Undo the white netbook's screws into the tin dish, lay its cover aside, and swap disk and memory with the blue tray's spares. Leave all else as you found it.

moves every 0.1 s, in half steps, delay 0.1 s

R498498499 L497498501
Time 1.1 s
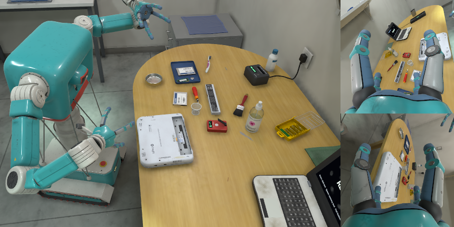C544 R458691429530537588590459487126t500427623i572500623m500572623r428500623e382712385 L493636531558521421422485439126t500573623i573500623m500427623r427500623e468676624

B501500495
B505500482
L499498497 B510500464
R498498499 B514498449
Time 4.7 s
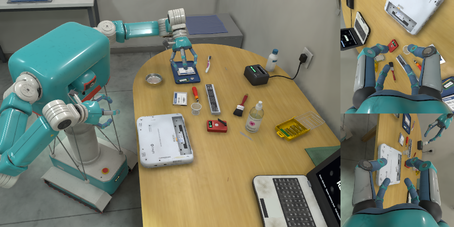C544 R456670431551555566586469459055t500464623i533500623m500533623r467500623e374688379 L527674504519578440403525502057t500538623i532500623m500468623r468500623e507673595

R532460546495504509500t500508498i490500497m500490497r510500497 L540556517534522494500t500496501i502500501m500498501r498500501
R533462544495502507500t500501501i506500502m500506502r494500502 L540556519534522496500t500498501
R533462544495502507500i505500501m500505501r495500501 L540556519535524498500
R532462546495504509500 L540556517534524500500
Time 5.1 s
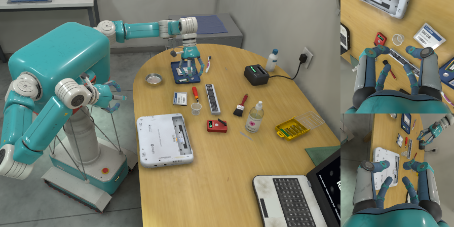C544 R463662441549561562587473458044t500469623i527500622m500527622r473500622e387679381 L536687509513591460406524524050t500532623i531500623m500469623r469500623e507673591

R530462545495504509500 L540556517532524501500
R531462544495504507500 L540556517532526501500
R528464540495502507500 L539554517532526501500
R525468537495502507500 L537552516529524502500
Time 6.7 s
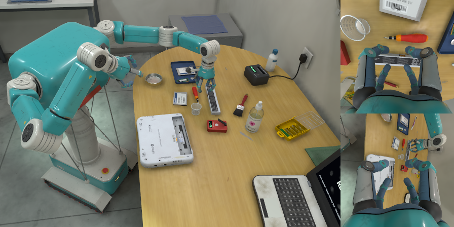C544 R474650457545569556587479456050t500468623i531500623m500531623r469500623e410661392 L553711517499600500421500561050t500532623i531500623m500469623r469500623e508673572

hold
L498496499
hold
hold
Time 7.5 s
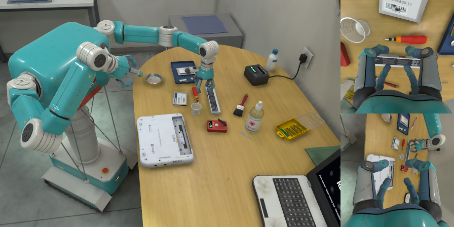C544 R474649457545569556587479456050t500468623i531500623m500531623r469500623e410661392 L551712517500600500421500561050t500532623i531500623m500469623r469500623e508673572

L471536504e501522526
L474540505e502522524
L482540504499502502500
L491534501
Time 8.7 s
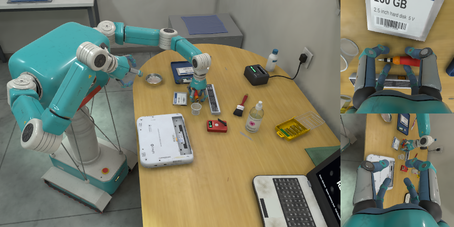C544 R474649457545569556587479456050t500468623i531500623m500531623r469500623e410661392 L545728517500600500422500562045t500529623i530500623m500470623r470500623e508681579

Lt500494500i494500500m500505500r506500500
Lt500494500i494500500m500505500r506500500
Lt500494500i494500500m500505500r506500500
Lt500494500i494500500m500505500r506500500
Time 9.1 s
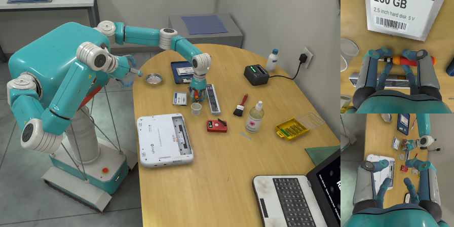C544 R474650457545569556587479456050t500468623i531500623m500531623r469500623e410661392 L545728517500600500422500562032t500521623i523500623m500476623r477500623e508681579

Lt500494500i494500500m500505500r506500500
Lt500500499i494500500m500505500r501500500
Li494500500m500506500
Li494500500m500506500
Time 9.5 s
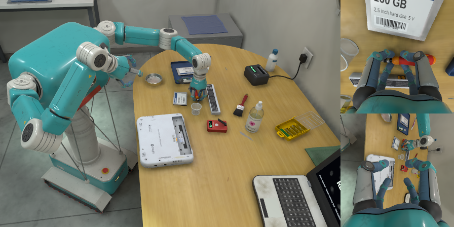C544 R474649457545569556587479456050t500468623i531500623m500531623r469500623e410661392 L545728517500600500422500562024t500519624i516500624m500481623r479500624e508681579

Li494500500m500506500
Lt500497499i495500498m500504498r506500498
L499500502t500492497i489500493m500511494r514500494
Lt500487494i482500488m500517489r521500490
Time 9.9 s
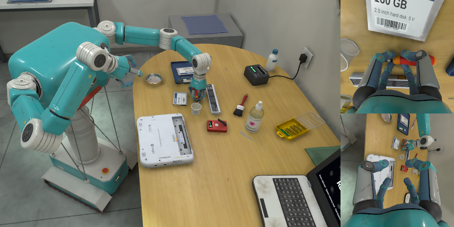C544 R474649457545569556587479456050t500468623i531500623m500531623r469500623e410661392 L545728517500600500422500562022t500519623i513500624m500484624r480500624e508681579

Lt500487493i480500487m500519488r521500489
Li481500489m500518490
Lt500488494r519500490
hold
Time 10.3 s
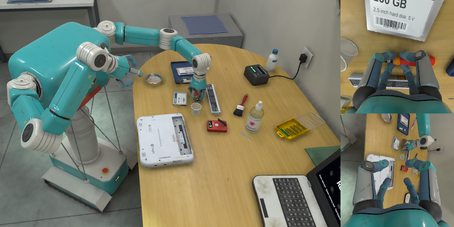C544 R474649457545569556587479456050t500468623i531500623m500531623r469500623e410661392 L545728517500600500422500562018t500517622i512500623m500486622r482500623e508681579

hold
L500488500
L500474500
L498452499
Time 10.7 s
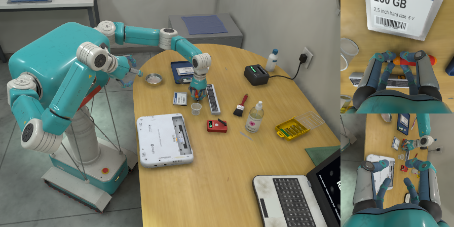C544 R474650457545569556587479456050t500468623i531500623m500531623r469500623e410661392 L545727517499600500422500562018t500517622i512500623m500486622r482500623e508681579

L496434500500498500500
L489418494496488500500
L479412488492472504500
L462422477487452506500e500462506
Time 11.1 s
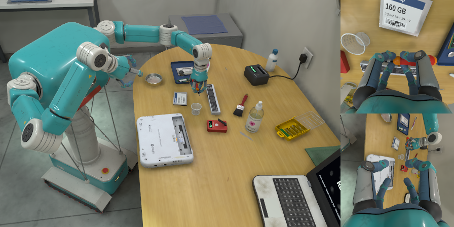C544 R474649457545569556587479456050t500468623i531500623m500531623r469500623e410661392 L544713516499600498418501557018t500517622i512500623m500486622r482500623e508675579

R499500502 L448438468481434510500e500474513
R507510511 L441454463480424514500e499488519
R515524523 L439464462480422518500e500498517
R520530527499502502500 L441466463481422523500e500506511
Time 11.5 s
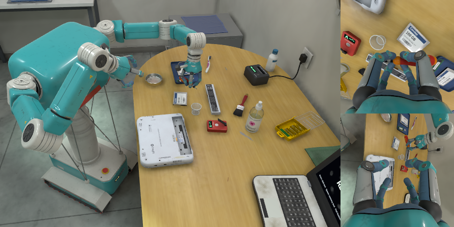C544 R475652458545569556587479456050t500468623i531500623m500531623r469500623e410662392 L533701509496598483401498511018t500517622i512500623m500486622r482500623e508669581

R518524526 L441462463482422525500e500506506
R509516516 L438464462482424530500e500504506
L440468460484426532500
L439466462485426535500
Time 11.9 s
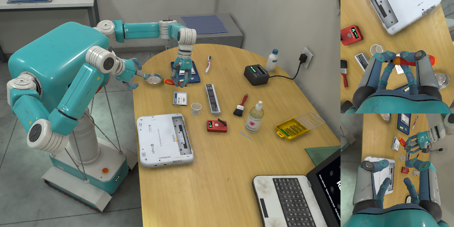C544 R479657462545570556587479456050t500468623i531500623m500531623r469500623e413664394 L521694499491594466412477459018t500517622i512500623m500486622r482500623e508670583

L439464464485428539500
L441464463486430542500
R499496502 L442466461488430544500
L440466460488432549500
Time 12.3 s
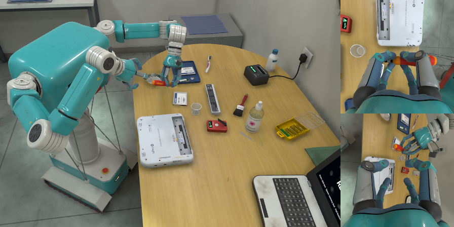C544 R479657462545570556587479456050t500468623i531500623m500531623r469500623e413664393 L508687491487586450455450426018t500517622i512500623m500486622r482500623e508670583

L439466462489436551500
L442468466490442550500
L451470471492450544500
L465478478494464532500
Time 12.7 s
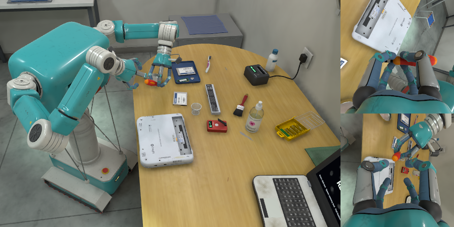C544 R479656463545570556587479456050t500468623i531500623m500531623r469500623e413664394 L496680482484576436510437423018t500517622i512500623m500486622r482500623e508670582

L479486488496478522500
L489492494i481501489r519501490
Li481501489r519501490
Li481501489r519501490
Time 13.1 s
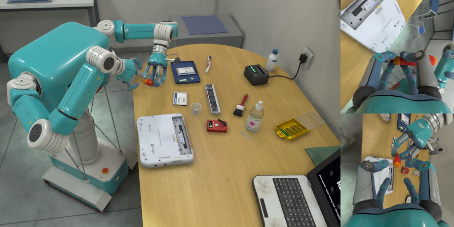C544 R479656463545570556587479456050t500468623i531500623m500531623r469500623e413664394 L492677479483571432529438427018t500517622i512500623m500486622r482500623e508670581

Li481501489r519501490
R499500502 Li481501489r519501490
R510514508503498499500 Li481501489r519501490
R520528516503498497500 Li481501489r519501490
R523534519503498497500 Li481502489r519502490
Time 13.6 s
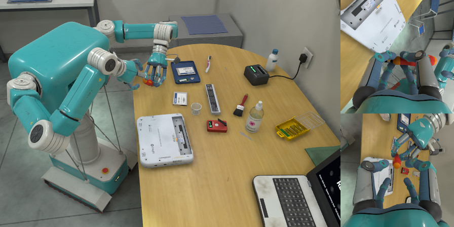C544 R480659464545569557587479456050t500468623i531500623m500531623r469500623e414665394 L492677479483572432529438427018t500517622i512500623m500486622r482500623e508670581

R519530522503498499500 Li481502489r519502490
R518526522 Li481502489r519502490
R517524523 Li481502489r519502490
R515524523 Li481502489r519502490
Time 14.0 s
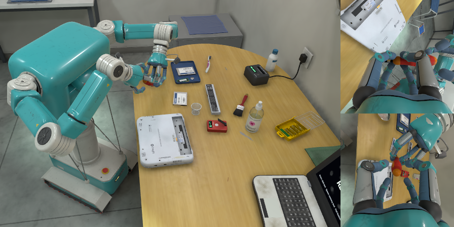C544 R485666468545568558588479457050t500468623i531500623m500531623r469500623e417670396 L492678479483572432529438427018t500517622i512500623m500486622r482500623e508670581

R514520520 Li481502489r519502490
R508512514 Li481502489r519502490
R502502505 Li481502489r519502490
Li481502489r519502490
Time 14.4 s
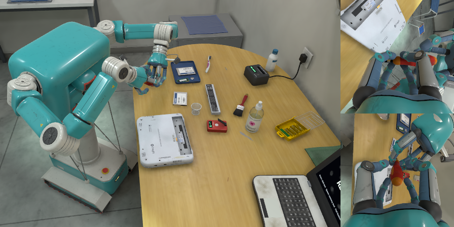C544 R487670472545568558588479457050t500468623i531500623m500531623r469500623e419672398 L492678479483572432529438427018t500517622i512500623m500486622r482500623e508670581

Rt500505500i496500500m500496500r504500500 Li481502489r519502490
Li481502489r519502490
Rt500506500i495500500m500495500r505500500 Li481502489r519502490
Rt500505500i495500500m500495500r505500500 Li481502489r519502490
Rt500505500i496500500m500496500r504500500 Li481502489r519502490
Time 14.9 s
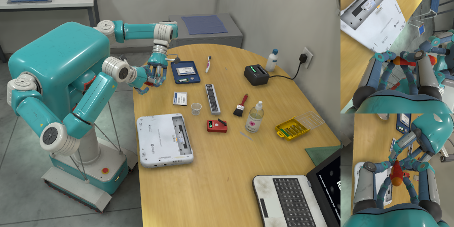C544 R487670472545568558588479457041t500473623i528500623m500528623r472500623e419672398 L492678479483572432529438427018t500517622i512500623m500486622r482500623e508670581

Rt500505500i495500500m500495500r505500500 Li481502489r519502490
Rt500505500i495500500m500495500r505500500 Li481502489r519502490
Rt500505500i495500500m500495500r505500500 Li481502489r519502490
Rt500505500i495500500m500495500r505500500 Li481502489r519502490
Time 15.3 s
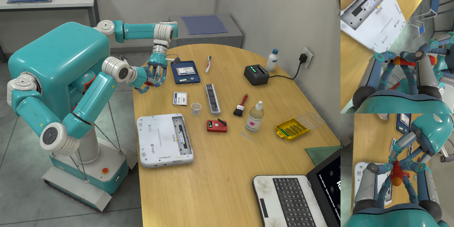C544 R487670472545568558588479457030t500479623i522500623m500522623r477500623e419672398 L492678479483572432529438427018t500517622i512500623m500486622r482500623e508670581

Rt500505500i495500500m500495500r505500500 Li481502489r519502490
Rt500500499i495500500m500495500r505500500 Li481502489r519502490
Rt500499499i495500500m500495500r501500500 Li482502489r519502490
Ri497500500m500499500 Li481502489r519502490
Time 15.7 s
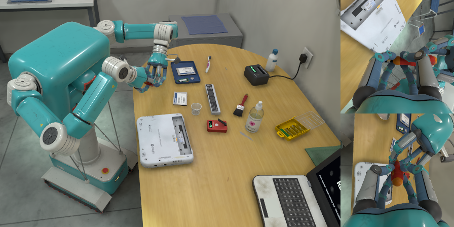C544 R487670472545568558588479457022t500482624i517500623m500518623r482500624e419672398 L492678479483572432529438427018t500517622i512500623m500486622r482500623e508670581

Rt500515493i483500490m500483490r519500490 Lt500490496i484502491m500515492r516502492
Rt500525486i470500478m500470478r532500478 Li484502491r516502492
Rt500526484i468500475m500468475r534500475 Li484502491r516502492
Rt500524485m500469477 L497498501t500492496i487502493m500511494r514502494
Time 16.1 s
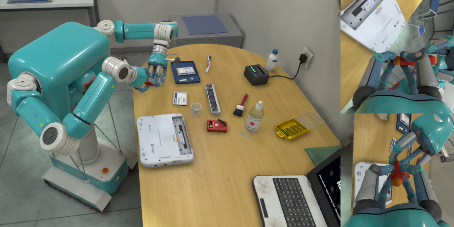C544 R487670472545568558588479457018t500484622i515500622m500515622r483500623e419672398 L492677479483572432529438427018t500517622i512500623m500486622r482500623e508670581

Ri469500477r533500476 Li487502493r514502494
Li487502493r514502494
Li487502493r514502493
Li487502493r514502493
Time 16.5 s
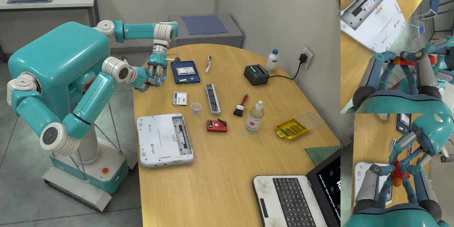C544 R487670472545568558588479457017t500484622i514500622m500515622r484500623e419672398 L492677479483572432529438427019t500517622i512500623m500486622r481500623e508670581

Li487502493r514502493
Li487502493m500511495r514503494
Li487503493r514503494
Lt500491496i487503493r514503493
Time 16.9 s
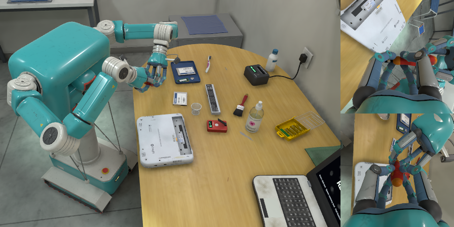C544 R487670472545568558588479457017t500484622i514500622m500515622r484500623e419672398 L492677479483572432529438427019t500517622i512500623m500486622r482500623e508670581

Li487503493r514503493
R499494502 Li487503493r514503493
Li487503493r514503494
Lt500490495i485503492m500513493r516503492
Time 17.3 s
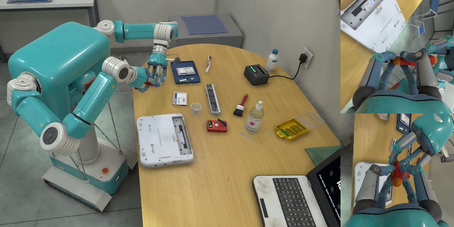C544 R487670472545568558588479457017t500484622i514500622m500515622r484500623e419672398 L492677479483572432529438427019t500517622i512500623m500485622r482500623e508670581

Lt500489494i483503490m500515492r518503491
Lt500488494i482503489m500517491r519503490
Lt500494497i490502495m500509496r510502496
Lt500501500i500500501m500500501r500500501
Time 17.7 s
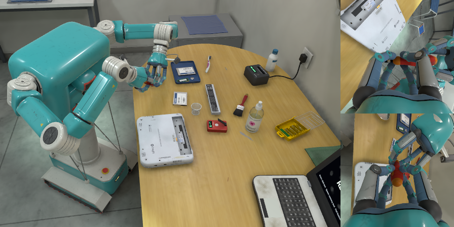C544 R487670472545568558588479457017t500484622i514500622m500515622r484500623e419672398 L492677479483572432529438427018t500517622i512500623m500486622r482500623e508670581

Rt500524484i470501477r533501476 Lt500502500i502500500m500498500r498500500
Lt500503500i503500500m500497500r497500500
Lt500503500i503500499m500496499r497500499
Ri470501477r533501476 Lt500508500i512500500m500490500r492500500
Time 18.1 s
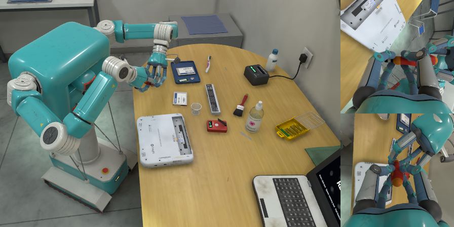C544 R487670472545568558588479457017t500484622i514500622m500515622r484500623e419672398 L492677479483572432529438427023t500520622i515500623m500484623r479500623e508670581

Ri470501478r533501476 Lt500510500i512500500m500490500r494500500
hold
Ri470501478r533501476 Lt500501500r498500500
Ri470501478r533501476
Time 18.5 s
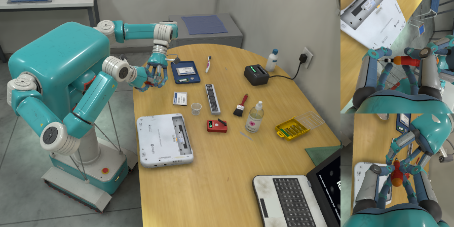C544 R487669472545568558588479457017t500484622i514500622m500515622r484500623e419672398 L492678479483572432529438427042t500530623i525500623m500475623r473500623e508670581

Ri470501478r533501476 Lm500499501
Ri470502478r533501476 Lt500499501
Ri470502478r533502476
Ri470502478r533502476
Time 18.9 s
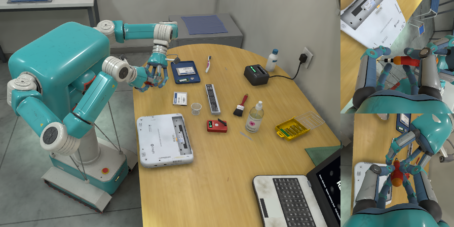C544 R487669472545568558588479457017t500484622i514500622m500515622r484500623e419672398 L492678479483572432529438427042t500528623i527500623m500473623r472500623e508670581

Ri470502478r533502476
Ri470502478r533502476 L499494504
Ri470502478r533502476 L500488511
Ri470502478r533502476 L505476521
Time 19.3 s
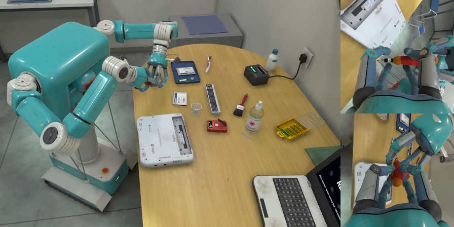C544 R487670472545568558588479457017t500484622i514500622m500515622r484500623e419672398 L492677479483572432529438427042t500528623i527500623m500472624r472500623e508670581

Rt500525484i470502478r533502476 L508464535
R496494499i470502478m501469478r533502476 L507468556505500498500t500494500i495500500m500506500r505500500
R493490495i470502478r533502476 L502486580515500495500
R487484489500504504500i470502478r533502476 L496514597522502491500t500494500m500506500r505500500
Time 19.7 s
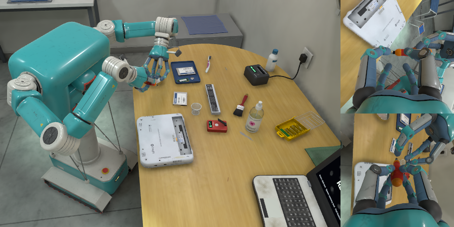C544 R487669472545568558588479457017t500484622i514500622m500515622r484500623e419672398 L494672487483573433529439426040t500527624i527500623m500473624r473500623e508667586

R483478483501510513500i470502478r533502476 L489542603529504490500t500494500i495500500m500506500r505500500
R486484486501522526500i470502478r533502476 L485558603534504489500i495500500r505500500
R499504497502538541500i470502478m501469478r533502476 L484562605534504489500t500498499i499500499m500502499r501500499
R507520511501548549500i470502478m501469478r533502476 L485562603534504489500t500495498i494500498m500508497r507500498
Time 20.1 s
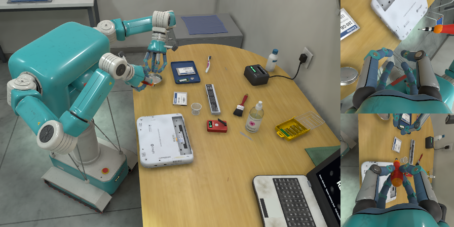C544 R485666468542572555585488449017t500484622i514500622m500515622r484500623e418668397 L492680509488586450524453415025t500519624i521500623m500480624r479500623e505665601

R511526517500552551500i470503478m501469478r533502476 L487562604534506489500t500499500i498500500m500501500r502500500
R510526514499556549500i470503478m501469478r533502476 L485560603536506490500t500500501
R510526514495558547500i470503478m501469478r533503475 L485560603536504490500t500502501
R510526514492560544500i470503478m501469478r533503475 L484558599534504489500e469488555
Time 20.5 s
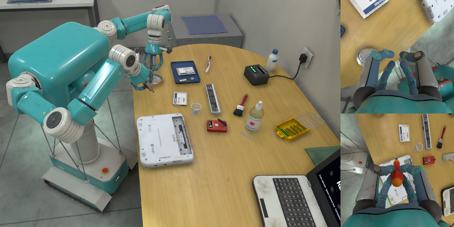C544 R486672470531586540559515421017t500484622i514500622m500515622r484500623e424660404 L488694531493596473518475405020t500517623i518500623m500483623r482500623e499664615

R511526515491562541500i470503479r533503476 L486556593531504490500
R510526514489562536500i470503479r533503476 L489542575524504492500
R509526516485564533500i470503479r533503476 L492528550517504496500
R509528516484564530500i470503478m501470478r533503475 L494514528510502497500
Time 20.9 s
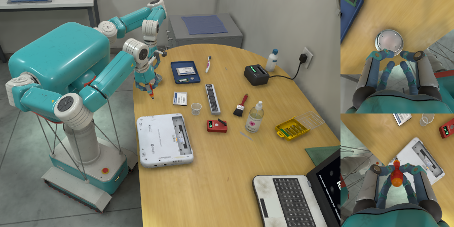C544 R489679473517596522512520403017t500484622i514500622m500515622r484500622e431655415 L486707551499600496514496401022t500518623i518500623m500483623r482500623e492662625

R509530516481566529500i470503478m501470478r533503475e526472561
R508532514481556523500i470503478m501469478r533503475e515470551 L499498502
R505538508486538514500i470503479r533503476
R503538503493522506500i470503478m501469478r533503475
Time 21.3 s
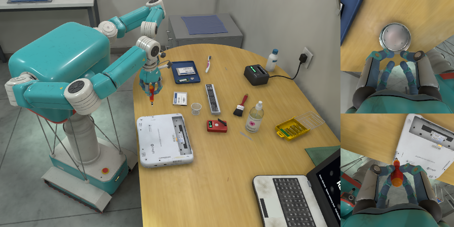C544 R490686475503600503464504407017t500484622i514500622m500515622r484500622e436649427 L485709555500600500513500401022t500518623i518500623m500482623r482500623e491662627

R500528500i470503478m501469478r533503475
R499512502i470503478m501469478r533503475
Ri470503479m501469478r533503476
Ri470503479m501469478r533503476
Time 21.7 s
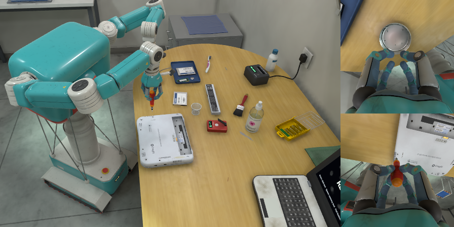C544 R491692475500600500455500411017t500484622i514500622m500515622r484500622e437651428 L485709555500600500513500401022t500518623i518500623m500483623r482500623e491662627

R497498501i470503479m501469478r533503476
Ri470503479m501469478r533503476
Ri470503479m501469478r533503476
R500502500i470503479m501469478r533503476
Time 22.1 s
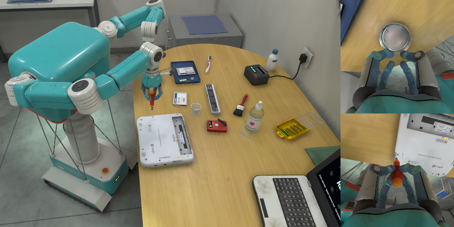C544 R491693475500600500455500410017t500484622i514500622m500515622r484500622e437652428 L485709555500600500513500401022t500518623i518500623m500483623r482500623e491662627

R501516496497500501500i470503479m501469478r533503476
R501520496i470504479m501469478r533503476
Ri470504479m501469478r533503476
Ri470504479m501469478r533503476
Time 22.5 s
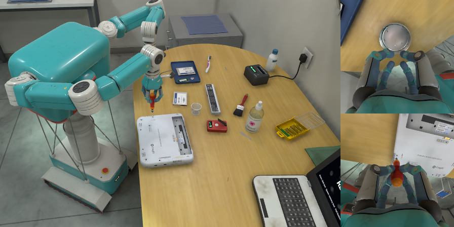C544 R491696475500600499455499410017t500484622i514500622m500515622r484500622e438653428 L485709555500600500513500401022t500518623i518500623m500482623r482500623e491662627

Ri470504479m501469478r533503476
Ri470504479m501469478r533504476
R499500502i470504479m501469478r533504476
R499508502i470504479m501469478r533504476
